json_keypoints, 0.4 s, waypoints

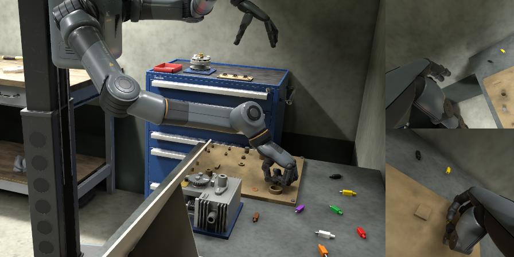R 692 -320 1, 1 0 -100, 94 -34 1, 0, tips 17 35 107, 25 56 109, 6 44 70, -13 41 62. L 606 -12 362, 0 0 -100, -100 0 0, 96, tips 17 13 122, 29 -106 123, 6 -107 125, -18 -107 121. Base. Camera 523 -1417 522, -7 95 -32, 99 9 4
{"right": {"points": [690.6, -320.7, 121.3, 682.3, -316.8, 1.3, 701.1, -323.6, 1.4], "thumb": [17.2, 34.7, 106.9], "index": [24.7, 55.7, 108.9], "middle": [5.6, 43.5, 69.9], "ring": [-13.2, 40.6, 61.6]}, "left": {"points": [606.5, -12.2, 482.5, 548.4, -12.1, 362.5, 664.4, -12.2, 362.4], "thumb": [16.9, 12.6, 122.0], "index": [29.1, -106.0, 123.5], "middle": [5.6, -106.9, 124.6], "ring": [-18.0, -107.0, 121.0]}, "base": [0.0, 0.0, 0.000]}

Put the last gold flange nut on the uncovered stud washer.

{"right": {"points": [690.8, -320.9, 135.6, 682.6, -317.0, 15.5, 701.3, -323.9, 15.7], "thumb": [18.4, 39.2, 105.0], "index": [24.8, 50.6, 106.3], "middle": [5.6, 43.5, 66.0], "ring": [-13.2, 41.1, 58.4]}, "left": {"points": [606.4, -12.1, 482.5, 548.3, -12.1, 362.6, 664.3, -12.1, 362.5]}}
